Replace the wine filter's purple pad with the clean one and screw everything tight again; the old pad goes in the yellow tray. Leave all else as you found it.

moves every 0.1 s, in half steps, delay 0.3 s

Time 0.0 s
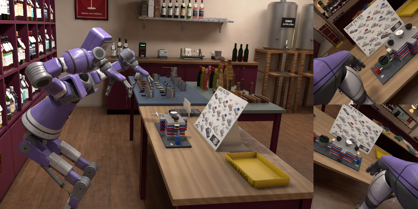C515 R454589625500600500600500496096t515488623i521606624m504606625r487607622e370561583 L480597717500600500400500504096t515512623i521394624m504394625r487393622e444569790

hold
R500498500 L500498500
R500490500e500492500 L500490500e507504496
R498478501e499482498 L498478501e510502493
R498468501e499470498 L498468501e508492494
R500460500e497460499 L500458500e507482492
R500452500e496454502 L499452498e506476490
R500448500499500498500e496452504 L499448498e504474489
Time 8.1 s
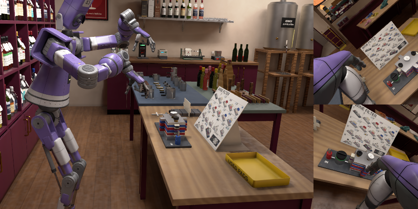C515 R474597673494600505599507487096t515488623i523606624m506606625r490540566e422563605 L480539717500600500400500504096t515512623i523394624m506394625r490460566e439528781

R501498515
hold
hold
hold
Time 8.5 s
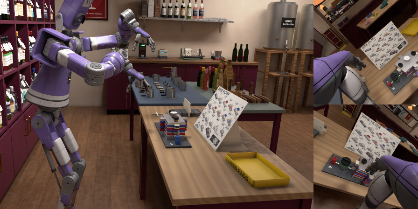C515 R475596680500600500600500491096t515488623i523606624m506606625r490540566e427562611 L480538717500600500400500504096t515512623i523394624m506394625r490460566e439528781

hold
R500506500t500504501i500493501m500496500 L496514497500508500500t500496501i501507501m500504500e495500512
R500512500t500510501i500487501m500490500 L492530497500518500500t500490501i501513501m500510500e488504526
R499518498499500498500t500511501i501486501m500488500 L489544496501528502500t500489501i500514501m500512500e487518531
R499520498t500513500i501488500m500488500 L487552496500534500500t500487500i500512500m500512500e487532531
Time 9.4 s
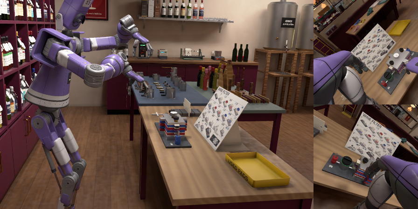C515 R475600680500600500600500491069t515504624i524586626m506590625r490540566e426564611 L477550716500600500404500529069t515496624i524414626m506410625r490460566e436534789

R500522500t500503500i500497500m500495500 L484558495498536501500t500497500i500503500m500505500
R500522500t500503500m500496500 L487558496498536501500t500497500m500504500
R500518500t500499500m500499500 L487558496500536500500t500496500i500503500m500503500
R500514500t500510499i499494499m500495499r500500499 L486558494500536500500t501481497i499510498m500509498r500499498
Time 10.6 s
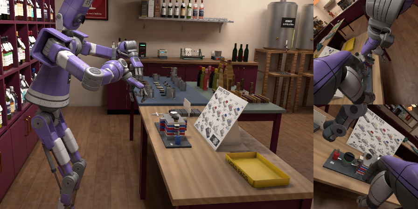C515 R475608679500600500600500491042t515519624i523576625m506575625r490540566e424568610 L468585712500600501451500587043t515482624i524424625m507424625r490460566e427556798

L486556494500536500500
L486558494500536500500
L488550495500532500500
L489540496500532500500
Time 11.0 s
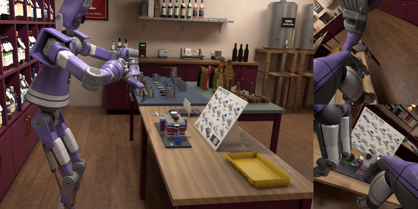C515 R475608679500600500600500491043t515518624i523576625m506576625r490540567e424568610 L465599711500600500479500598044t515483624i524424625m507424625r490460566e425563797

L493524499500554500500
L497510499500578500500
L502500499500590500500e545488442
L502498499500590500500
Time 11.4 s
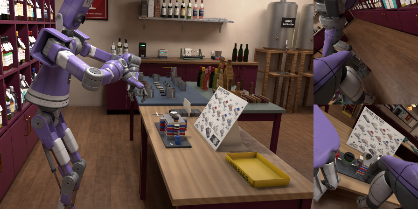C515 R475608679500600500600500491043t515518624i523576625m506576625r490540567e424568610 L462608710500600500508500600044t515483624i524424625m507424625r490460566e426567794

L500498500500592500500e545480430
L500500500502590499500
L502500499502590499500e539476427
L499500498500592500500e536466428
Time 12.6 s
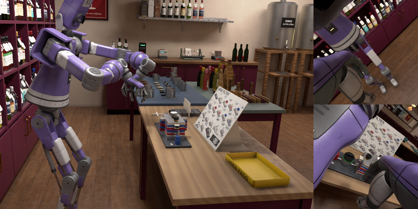C515 R475608679500600500600500491043t515518624i523576625m506576625r490540567e424568610 L463608710500600500600500491044t515483624i524424625m507424625r490460566e445552761

B518500491
B532500484
B544499478
B554498473
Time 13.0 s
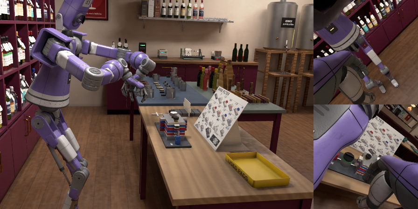C515 R476608679501600500600499491043t515518624i523576625m506576625r490540567e425568610 L463607709500600500600500491044t515483624i524424625m507424625r490460566e446552761

B561498469
B563498468
B564498468
B564498468
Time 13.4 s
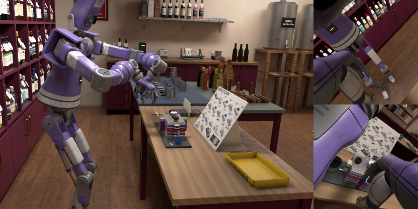C515 R497608668500600500598500483043t515518624i523576625m506576625r490540567e440568603 L487608699500600500599500483044t515483624i524424625m507424625r490460566e474552752

B560499470
B552499474
B541499479
B529499485
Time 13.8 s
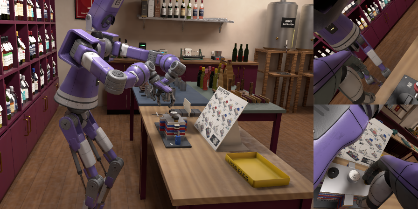C515 R518608654500600500597500475043t515518624i523576625m506576625r490540567e454568596 L511608687500600500597500475044t515483624i524424625m507424625r490460566e498552742

B516500491
hold
L495498503
hold
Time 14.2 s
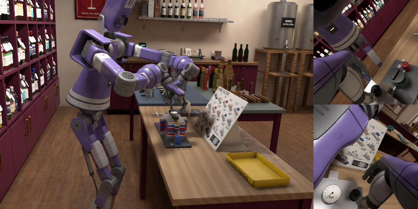C515 R532608644500600500595500469043t515518624i523576625m506576625r490540567e466568588 L527608676500600500595501469044t515483624i524424625m507424625r490460566e520552730

hold
hold
hold
hold
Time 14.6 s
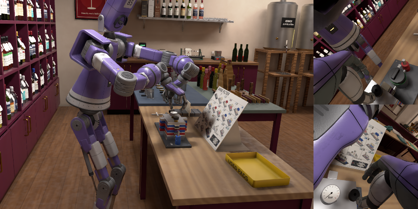C515 R531608644500600500595500469043t515518624i523576625m506576625r490540567e466568589 L525608677500600500595500469044t515483624i524424625m507424625r490460566e520552731

hold
R498522501t500502500r500500499 L498524501t500498500i500501500m500501500e499502498
R496544502t500507500i500497500m500497500r500500498 L496546500500502500500t501492499i500504499m500503499r500500498e500504496
R496554502t500503500i500499500m500499500r500500499 L497556499t500496500i500501500m500501500r500500499e496514493
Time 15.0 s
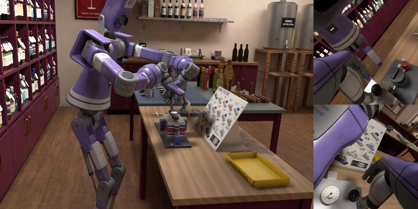C515 R531608644500600500595500469043t515518624i523576625m506576625r490540567e466568588 L526608677500600500595500469044t515483624i524424625m507424625r490460566e520552731

R498552501t500498500 L500552500t500501500r499500500e494520492
R500540500r500500501 L500542500r500500501
R500530500 L498530501
R498514501 L500514500
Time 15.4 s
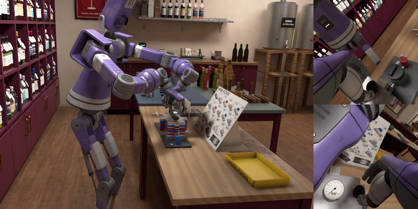C515 R531618644500600500595500469038t515522624i523575625m506574625r490540565e464572589 L525618677500600500595500468038t515478624i524425625m507425625r490460565e519555729

L500504500
R499500498
Rt500502500i500498500m500498500 Lt500497500i500502500m500502500
Rt500508500i500493500m500492500 Lt500492500i500508500m500508500
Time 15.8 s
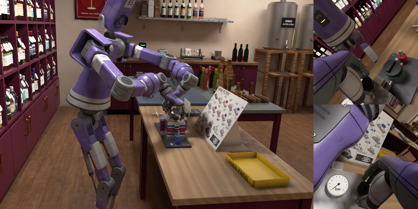C515 R530622645500600500595500469041t515519624i523575625m506575625r490540566e463574590 L525622677500600500595500468041t515481624i524425625m507425625r490460566e519557729

Rt500504500i500499500m500499500 Lt500496500i500502500m500502500
Rt501521495i499491498m500491497r500500498 Lt501480495i499510498m499509497r500500498
Rt500502500i500497500m500497500r500501500 Lt500498500i500503500m500503500r499500500
Rt500496501r500500501 Lt500503501i500503501m500503501r500500501
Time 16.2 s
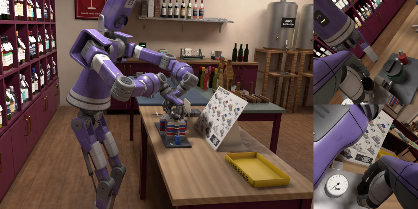C515 R530622644500600500595500469032t515524624i523571625m506570625r490540566e463574590 L525622677500600500595500468031t515476624i524430625m507430625r490460566e519557729

Rt501508499i500498500m500498500r500500501 Lt501491498i500503500m500502500r500500501
Rt503530489i499488496m500488495r500500497 Lt503469489i498513496m499512495r500500497
Rt506546477i498479492m499480490r500500497 Lt506454476i497521491m499520490r500500497
Rt506545475i497477491m499480490r500500497 Lr500500497
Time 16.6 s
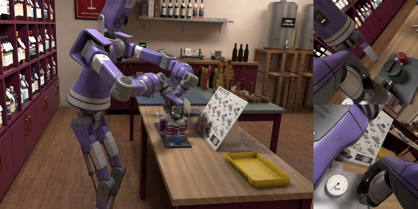C515 R530622644500600500595500469027t515526624i523568625m506567625r490540566e463573590 L525622677500600500595500468027t515475624i523433626m506433625r490460566e519557729

Rt506546474i497475491m499479490r500500497 Lt506456477i498522491m499521490r500500497
Rt506544476i497476491m500481491 Lt505458479i498520492m499520491
Rt505539481i498479493m501483493r500500497 Lt504463483i498518494m500518493r500500497
Rt504534485i498483495m502487495r500500497 Lt503468487i498514496m502513495r500499497
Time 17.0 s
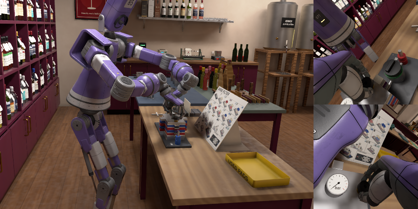C515 R530622644500600500595500469021t515530623i523567624m505564623r490540563e463574590 L526622677500600500595500468022t516471623i523435624m506434624r490460563e519557729

Rt503527489i498487496m501490496 Lt501474490i498511497m502510496
R503500501500494500500t502520494i498491498m500494498r500501497 L498500501500492500500t500480494i498508498m501508497r500499497
R503500501500458500500t501513497i498494499m500497499 L498500501500456500500t499485496i499505499m501506498
R503500501501418502500t501511497i499495499m500498499 L498500501500418500500t500487497i499504499m501505499r500499498e502510566
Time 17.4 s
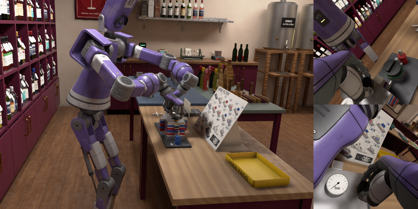C515 R530622644500600500595500469021t515529624i524567625m506564624r490541559e463573590 L526622677500600500595500468022t516472624i524435625m505434624r490459558e519557729

R501500502501396502500r500501499 L500500500500398500500t501487497
R499502503503392501500t501514496i499493498m501496499e481446462 L500500500498396501500t502486496m500505498r500499499
R499500503502402499500t502521494i499489497m500493498r500501500e499442476 L500500500498404501500t503483495i499505498m500507497
R499500503502412499500t504529489i498485495m500488496 L500500500498412501500t503480494i499507498m500508497r500499500
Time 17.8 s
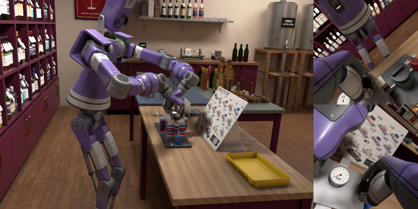C515 R530622644499600499599501517023t515528624i523567625m505565624r490542556e458568582 L525622677501600501598499517024t514473624i524435625m506433625r490458556e519559740

R498500501501418502500t504530488i498485495m500488495 L500500500498418501500t503475492i498510497m500512496e484496575
R498500501501420502500t504530488i498484495m500487495 L500500500500420500500t504470488i498513496m499514494
R499500503502418499500t504528489m500488495r500501499 L500500500500418500500
R499500503502418499500t504527490i498485496m500489496 L500500500500418500500t504472489
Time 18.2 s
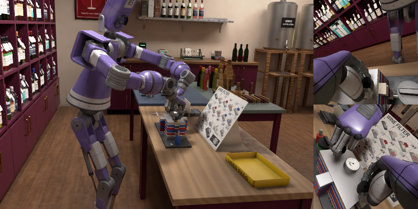C515 R531622644500600499567501574022t514529624i523567625m506565624r490543556e460558580 L525622677500600500567500574023t515472624i524435625m506433625r490457556e515559758

R497500504501416502500t504524492i498487497m500490497 L500500500500418500500
R497500504501416502500t503521493i498488497m500492498 L500500500500420500500t503475491i498511497m500513495
R496500502500418500500t503520494i499490497m500493498e554500554 L500500500498420501500t503477492i498510497m500512496
R496500502500418500500t503517495i499492498m500494498 L500500500498418501500t502481494i498508498m501510497e481530516
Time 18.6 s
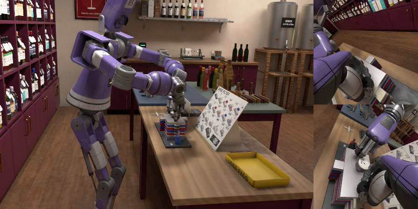C515 R531622644500600500514500599022t514529624i524567625m506564624r490544555e467560586 L525622677500600501513499599022t515471624i524435625m505434624r490457556e512557769

R498500501498412501500t503514496i499493498m501496498 L500502500500412500500m501510496
R497500499498402501500t503513497i499494498m501497499e564486582 L500502500500402500500t502483495m501510496
R497500499498394501500t502512497 L500500500500394500500t502484495i498507498m500509496
R497500499497394499500t502516496i499492498m500495499e552478590 L502500499500392500500t502483495
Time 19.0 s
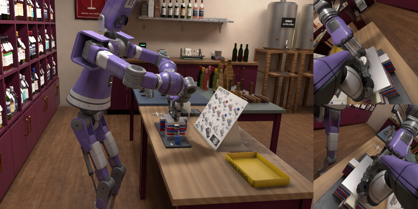C515 R531622644500600501455499589023t515528624i524567625m506564625r490544555e479560598 L525622677500600500456500590023t515471624i524434625m506433625r490457556e508562773

R496500497497394499500t502519495i499491498m500494498 L502500499502392499500t503480494i498509498m499511496
R496500497497394499500t502521494i499490498m500494498 L500500500502394499500t503476492i498511497m499512496e504554406
R498500496496418502500t502520494 L501500502502416499500t503474491i498512497m500513495
R498500496496460502500t502518494i498492497m500495498 L501500502504458498500
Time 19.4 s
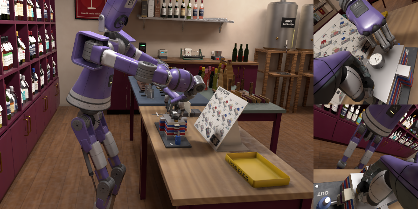C515 R531622645501600501406500534023t515528624i524567625m506564625r490544555e489556616 L525622677499600499406500534023t515472624i524434625m506433624r490457556e507574761

Rt502516496i498493498m500496499 Lt502476491i498511497
Rt502514496i499494498m500497499
Lt501479493i498509497m499510496
Rt501507498i500497499m500498499 L503500501t500490498i499504499m500505499
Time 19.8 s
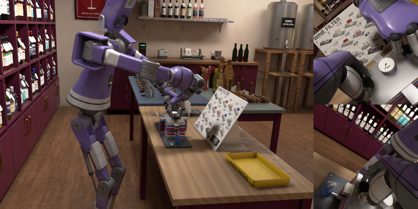C515 R531622645500600501400500497023t515527624i523566625m506564625r490544555e492555622 L525622677500600500400500497023t516472624i524434625m506434624r490457556e508579751

R494498496t500501500i499500500m500500499 L507500501t500500501i501500500m501500500
R485498505t500499500i500501500m500501500 L514500493t500501500i500499500m501499500
R478500518t500500499i500502500m500502500 L524500481t500500499i500498500m500498500
R469502522t499502499i500503500m500503500 L533500477t501498499i500497500m500497500
R465502515t499504499i500504500m500504500e490498471 L537502484t502496499i500496500m500496500
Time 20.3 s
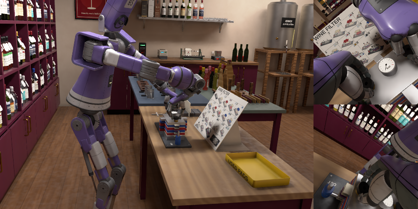C515 R530621645500600500400500497026t515524625i523566625m506564624r490544555e492555622 L526622676500600500400500497026t516475625i524435625m507434625r490457556e508579751

R465500502500500500500t501500499i500509500m500510500r500498504 L536502495500500500500t501499499i500491500m500491500r500502504
R469500491i500507500m500509501r500499505 L533500508t498498499m500493501r500501505
R475500481t504501500r500499505 L528500520t496499499r500501505
R482500473t506503500r500499506 L521500528t494497499r500501505
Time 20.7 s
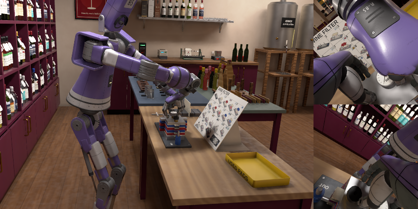C515 R523621649500600501400500497039t512517624i523572625m506570624r490543556e490555616 L533622672500600500400500497040t518483625i524429625m507428625r490457557e509578748

R492500466t508504500 L508502534t491497499r500501505e500488531
R505502462t511502500r500499504 L493504535t488501500r500501504
R519502466t511497501r500499502 L481506530t488505500
R527504478t510492502 L474506520t491509501
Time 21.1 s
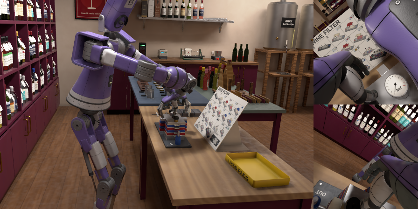C515 R519621645500600501400500496040t509522623i523576625m506576625r490541564e487555610 L537621677501600499400501496038t521477623i524424625m507424626r490459564e509576752

R532502493t506489502 L470506506t496511501
R531502504t501489502 L469504496t500511501
R526500516t497490501 L475502486t502507501
R518500522t495494500 L484500477t504504501
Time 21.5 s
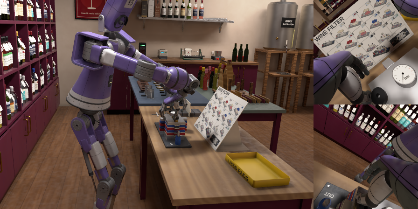C515 R523621640499600501400499497038t523523624i523576625m506576625r490540566e488555611 L533621681500600500400500497042t508481623i524424625m507424626r490459566e508577756

R506500526t494497500 L495500471t505500501
R496500527t493499500 L504500471t505496500
R484500522t494502500 L515500477t505494500
R476500519t494505500 L523500484t504492500
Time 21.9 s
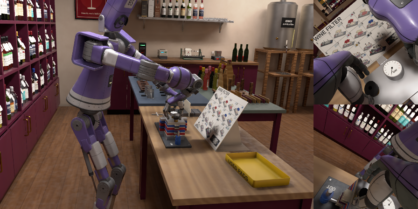C515 R527621645500600501400500497049t519512625i523576625m506576625r490540566e490555618 L529622677500600500400500497050t510489624i524424625m507424626r490459566e508579751

R472502507t495508499e493496477 L529498495t504490500
R472502494t498510499 L532498506t502488499
R476500483t501511499 L529500517t499488499e505486518
R483500475t505510500 L521500528t495489499e502486526
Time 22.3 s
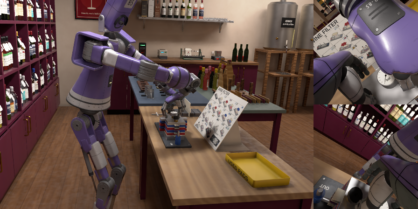C515 R523621648500600500400500497052t512509625i523576625m506576625r490540566e489555615 L533621673500600500400500497050t518489625i524424625m507424626r490459566e509578748

R493500468t508509500 L508502534t492494499e498490532
R503500465t511505501 L494504532t491499500
R515502468t512499501 L484504526t492504500
R526502476t511494502 L476504519t493508501
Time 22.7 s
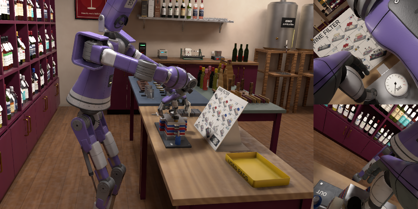C515 R519621645500600501400500496038t507523623i523576625m506576625r490540566e487555610 L537621677500600500400500497035t520474623i524424625m507424626r490459566e509576752

R531502491t507490502 L471504508t495511501
R531502504t503488502 L470504497t498514502
R525500514t498487501 L473502487t501514502
R518500522t495488501 L479502477t504512501
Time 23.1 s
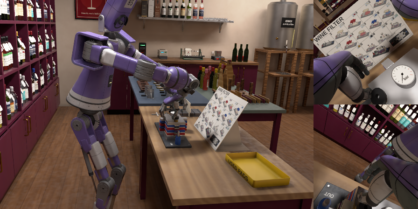C515 R523621640500600501400500497034t521527623i523576625m506576625r490540566e488555611 L533621681500600500400500497034t510473623i524424625m507424626r490459566e508577756

R507500528t493491500 L490500471t507508501
R497500530t491495500 L503500470t508504501
R486500525t490500500 L514500475t508499501
R478500518t492504500 L521500485t505496500
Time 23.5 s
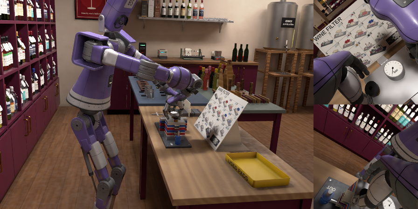C515 R527621644500600500400500497049t523513625i523576625m506576625r490540566e490555617 L529621677500600500400500497050t509489624i524424625m507424626r490459566e508578752

R472500507t494507500 L527500495t504493500
R470500495t497509500 L530500505t502491500
R476500483t500511500 L526500516t499489499
R483500475t504511500 L520500526t496488499e504486525
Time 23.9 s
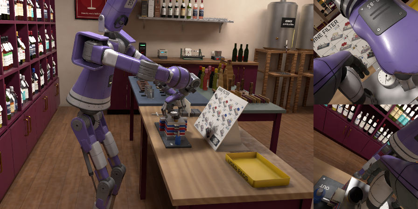C515 R523621648500600500400500497053t512508624i523576625m506576625r490540566e489556615 L533621673500600500400500497053t518492625i524424625m507424626r490459566e509578748

R494500470t508510500 L510500533t492488499
R505500466t511506500 L498502537t490492499
R518502469t512500500e502490499 L484504530t488499500
R527502478t511494501 L474506520t488506501
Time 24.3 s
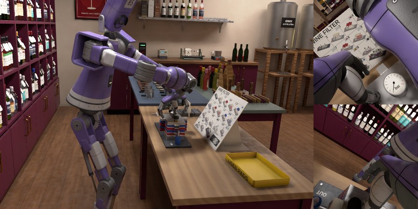C515 R519621645500600501400500496039t506522623i523576625m506576625r490540566e487556610 L537621676501600499400501497039t526478624i524424625m507424626r490459566e510576752

R531502491t508489502 L471506508t490510501
R531502504t503486502 L470506497t494514502
R526500516t499485502 L473502487t499514502
R519500524t496487501 L479502477t502513502
